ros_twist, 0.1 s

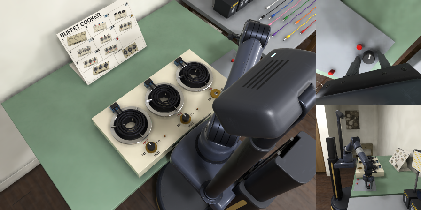R 335 -540 20, 0 1 -100, 73 -68 -1, 50. Base. Camera -62 429 1118, 37 -33 -87, -66 -75 0

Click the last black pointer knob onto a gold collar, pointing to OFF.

twist: {linear: {x: 0.000, y: 0.000, z: 0.000}, angular: {x: 0.00, y: 0.00, z: 0.00}}
gripper: {position: 0.025}
cmd_vel: {linear: {x: 0.000, y: 0.000}, angular: {z: 0.00}}
